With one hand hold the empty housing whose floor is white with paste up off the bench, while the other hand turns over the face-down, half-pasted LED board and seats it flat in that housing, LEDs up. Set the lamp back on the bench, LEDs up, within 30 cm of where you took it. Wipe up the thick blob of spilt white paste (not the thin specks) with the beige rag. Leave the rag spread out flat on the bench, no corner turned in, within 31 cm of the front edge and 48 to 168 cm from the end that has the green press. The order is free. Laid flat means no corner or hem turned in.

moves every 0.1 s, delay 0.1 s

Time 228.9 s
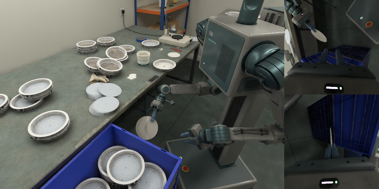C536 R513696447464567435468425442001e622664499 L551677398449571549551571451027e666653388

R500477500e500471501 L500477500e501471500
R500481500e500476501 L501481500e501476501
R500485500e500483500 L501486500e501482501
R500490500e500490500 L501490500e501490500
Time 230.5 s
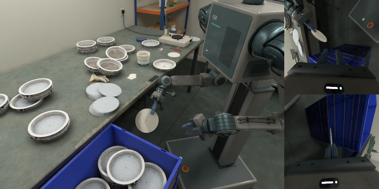C536 R513680447464567435468425442001e622646499 L551661398449571549551571451027e667635388

R500467500e500472501 L501467500e499472500
R501470500e500472501 L500471500e500472500
R501471500e500472501 L500472500e500472500
R501471500e500472501 L500471500e500472500
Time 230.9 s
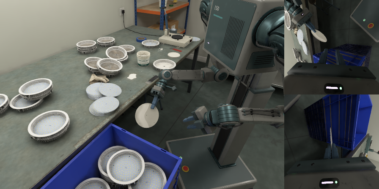C536 R513669447464567435468425442001e622637499 L551650398449571549551571451027e666626387

R500472500e500472501 L500472500e500472501
R500471500e500472501 L500471500e500472501
R500471500e500472501 L500471500e500472501
R500470500e500472501 L501470500e500472500
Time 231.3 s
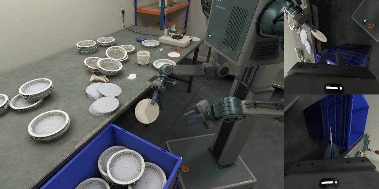C536 R513661447464567435468425442001e622628499 L551642398449571549551571451027e666617387

R501472500e500472501 L501472500e501472500
R501471500e500472501 L501472500e500472500
R501471500e500472501 L500472500e500472501
R500471500e500472501 L500472500e500472501
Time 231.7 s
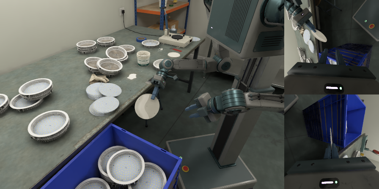C536 R513651447464567435468425442001e622617499 L551632398449571549551571451027e666606387

R500471500e500472500 L500471500e500472501
R500472500e500472500 L500472500e500472500
R500474500e500472501 L501474500e501471500
R500480500e500474501 L501480500e501473500
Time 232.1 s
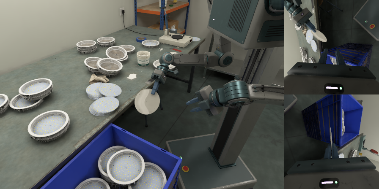C536 R513642447464567435468425442001e622608499 L551623398449571549551571451027e666597387

R501487500e500482501 L501487500e501481501
hold
hold
hold
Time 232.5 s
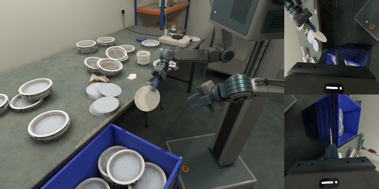C536 R513638447464567435468425442001e622604499 L551619398449571549551571451027e667592388

R500498500499500500500 L499498500
R498497498497501500500 L493499501503500500500
R496495495494503499500 L485501501506501500500
R492493490489505499500 L470503502512501501500
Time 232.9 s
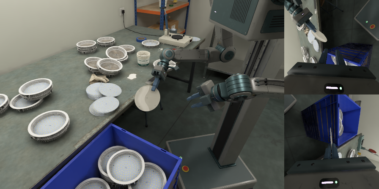C536 R513638446464566434468425442001e622604499 L550619398449571549551571451027e666593387

R488491485483507498500 L456505502517502501500
R485489482479509498500 L445506502521502501500
R483488480477510497500 L439507502524502501500
R483487480476510497500 L436507502525502501500
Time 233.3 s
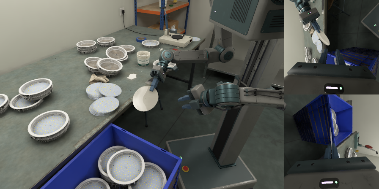C536 R510636442460556427463418457001e620604499 L539621398449561561549578462027e655600379

R483486481476510497500 L436506502525502501500
R484486482476509498500 L438506504524501501500
R485487483478509498500 L443506507521501501500
R488490487481507498500 L453507514516501501500
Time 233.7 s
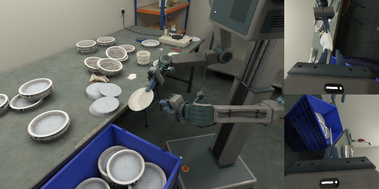C536 R504632436454538420456412484001e618605496 L518623399450542576548586484027e635606371

R491492490486506498500 L463507519510501501500
R495494495 L476506521
R498496498496502500500 L486505518502500500500
L493503512
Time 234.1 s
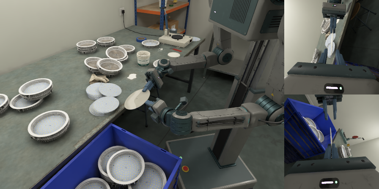C536 R500629432449525418453412502001e617605493 L504626403451530582547588496027e620609375

R501498500
hold
hold
hold
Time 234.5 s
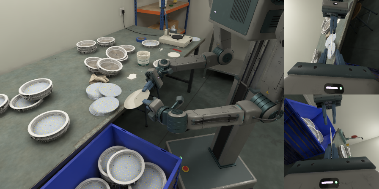C536 R500629432448524418453412504001e617605493 L502627406451529582547588497027e618609378

hold
hold
hold
R502498500
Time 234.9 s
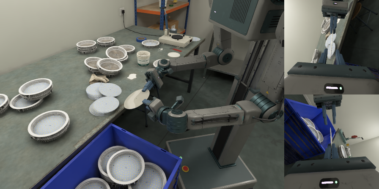C536 R500629432448524418453412504001e617605493 L502627406451529582547588497027e618609378

hold
hold
R502499500
hold
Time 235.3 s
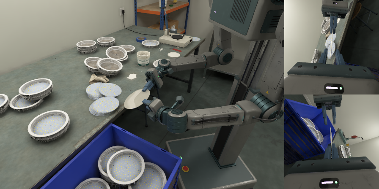C536 R500629432448524418453412504001e618605493 L502627406451529582547588497027e618609378

hold
hold
L500499503
L498500506
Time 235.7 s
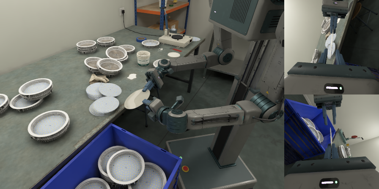C536 R501629432448524418453412504001e618605493 L502627406451529582547588497027e618609378

L495502511
L493504514
L493504515
L494502512
